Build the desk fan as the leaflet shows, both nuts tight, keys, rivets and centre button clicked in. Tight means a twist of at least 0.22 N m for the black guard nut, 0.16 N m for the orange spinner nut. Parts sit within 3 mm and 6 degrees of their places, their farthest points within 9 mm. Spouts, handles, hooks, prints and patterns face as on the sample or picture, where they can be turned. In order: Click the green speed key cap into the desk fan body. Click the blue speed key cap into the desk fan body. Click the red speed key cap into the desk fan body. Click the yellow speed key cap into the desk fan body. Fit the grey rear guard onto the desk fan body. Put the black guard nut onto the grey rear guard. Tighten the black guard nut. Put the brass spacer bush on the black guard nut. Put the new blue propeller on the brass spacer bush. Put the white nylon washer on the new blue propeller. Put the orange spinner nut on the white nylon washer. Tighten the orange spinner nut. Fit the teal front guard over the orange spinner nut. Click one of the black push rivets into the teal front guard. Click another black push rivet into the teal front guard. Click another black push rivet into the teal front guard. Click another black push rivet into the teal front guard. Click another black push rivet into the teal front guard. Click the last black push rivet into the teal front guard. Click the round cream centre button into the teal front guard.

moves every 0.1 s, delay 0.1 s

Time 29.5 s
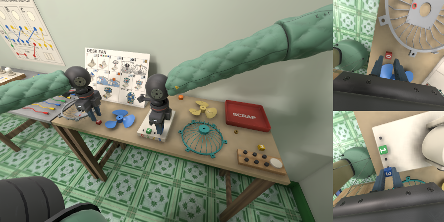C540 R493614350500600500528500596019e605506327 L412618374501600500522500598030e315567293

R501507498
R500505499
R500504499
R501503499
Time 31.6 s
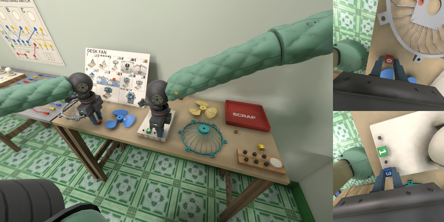C540 R493619350500600500528500596019e604509329 L412625374501600500521500598030e315565294

R501500499 L500503499
R501499499 L500500499
hold
R501499499501500500510 L501498498501500500470
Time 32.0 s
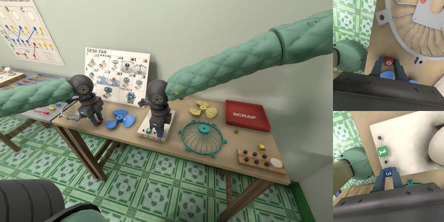C540 R493619349500600499528500596019e604509328 L412626374501600500521500598030e315565293

R501499499501500500508
R501499499500500500500
hold
hold
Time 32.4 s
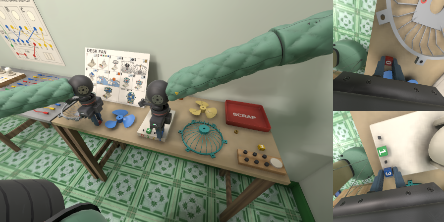C540 R493619349500600500528500596027e605509328 L412626374501600500521500598019e315565293

hold
R504489498 L502488498
R510480497500500500503 L507477497
R526477496500499500500 L522470492
R543480494500498500500e537490479 L537469488500501501500
